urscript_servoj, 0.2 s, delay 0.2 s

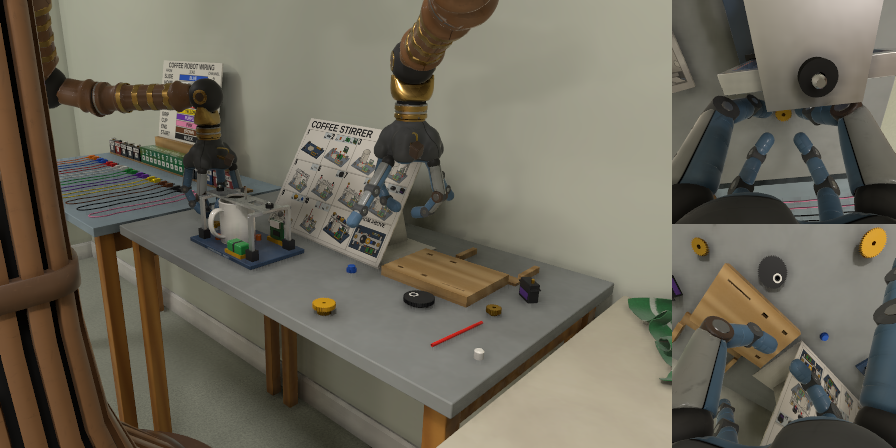R joints 73 76 -119 116 64 -72 -39, 514 -368 145, 0 0 -100, 0 100 0, 29, tips 0 -25 163, 145 0 158, 0 24 162, -140 0 163. L joints 80 42 -124 120 33 -93 91, 427 189 53, 0 0 -100, -79 -61 0, 48, tips 0 34 179, 34 0 179, 0 -34 179, -34 0 179. Torso joints 522. Base. Camera -281 -1000 452, 66 68 -31, 72 -69 1
servoj([1.2824, 1.3344, -2.0707, 2.0325, 1.1141, -1.2518, -0.6846]) # right
rq_move(217) # right
set_thumb([0.000, -0.025, 0.163]) # right
set_index([0.145, 0.000, 0.158]) # right
set_middle([0.000, 0.024, 0.162]) # right
set_ring([-0.140, 0.000, 0.163]) # right
servoj([1.4002, 0.7288, -2.1669, 2.0941, 0.5834, -1.6155, 1.5956]) # left
rq_move(193) # left
set_thumb([0.000, 0.034, 0.179]) # left
set_index([0.034, 0.000, 0.179]) # left
set_middle([0.000, -0.034, 0.179]) # left
set_ring([-0.034, 0.000, 0.179]) # left
set_torso([0.522])
set_base([0.000, 0.000, 0.0000])

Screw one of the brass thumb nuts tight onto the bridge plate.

servoj([1.2807, 1.3332, -2.0712, 2.0371, 1.1082, -1.2545, -0.6766]) # right
set_thumb([0.000, -0.024, 0.163]) # right
set_index([0.147, 0.000, 0.157]) # right
set_ring([-0.146, 0.000, 0.157]) # right
servoj([1.4021, 0.7311, -2.1655, 2.0917, 0.5859, -1.6125, 1.5914]) # left
rq_move(192) # left
set_index([0.033, 0.000, 0.179]) # left
set_base([0.000, 0.000, 0.0004])
